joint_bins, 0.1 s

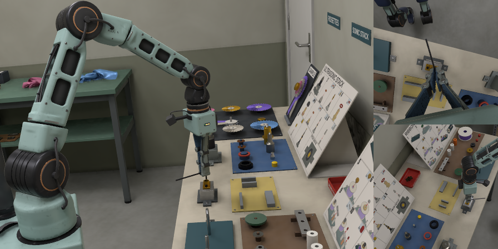R joints -42 27 -25 103 14 52 1, 474 184 82, 0 0 -100, -17 99 0, 3. Torso joints 274. Base. Camera 131 -1048 646, 23 92 -31, 96 -27 -10

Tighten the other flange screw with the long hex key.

132 127 133 128 125 128 89 0 128 128 128 128
